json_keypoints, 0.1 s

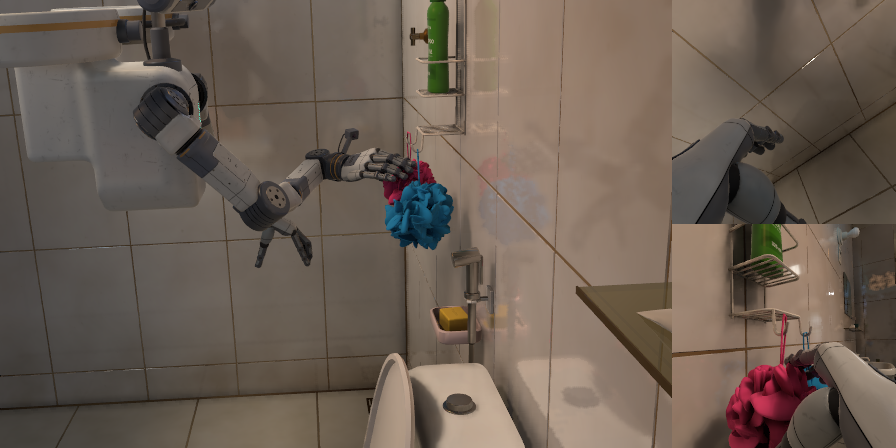R 541 -57 238, 83 -30 -46, 9 -76 65, 96, tips 16 -18 120, 22 107 124, 4 108 124, -13 104 122, -28 101 104. L 263 118 6, 0 0 -100, -100 0 0, 96, tips 15 12 123, 21 -106 124, 4 -106 125, -13 -107 122, -28 -104 102. Camera 338 -1730 627, 3 96 -28, 100 -4 -4
{"right": {"points": [440.8, -20.9, 293.7, 536.0, -12.9, 200.7, 546.0, -100.8, 275.7], "thumb": [15.6, -17.6, 120.1], "index": [21.7, 107.1, 123.7], "middle": [4.3, 108.2, 123.6], "ring": [-12.8, 104.3, 121.8], "little": [-27.8, 100.7, 103.8]}, "left": {"points": [262.5, 118.4, 126.0, 204.5, 118.5, 6.0, 320.5, 118.5, 6.0], "thumb": [15.0, 12.0, 123.1], "index": [21.1, -105.6, 124.2], "middle": [4.0, -106.2, 125.3], "ring": [-12.6, -106.9, 121.5], "little": [-28.2, -104.4, 102.2]}}

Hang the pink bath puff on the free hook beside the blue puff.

{"right": {"points": [446.9, -19.3, 284.1, 542.0, -11.2, 191.4, 552.1, -98.7, 265.8], "thumb": [15.3, -9.8, 122.0], "index": [20.7, 98.9, 126.6], "middle": [4.4, 107.0, 123.8], "ring": [-11.9, 102.8, 122.6]}, "left": {"points": [262.5, 118.3, 126.0, 204.5, 118.4, 6.0, 320.5, 118.4, 6.0]}}
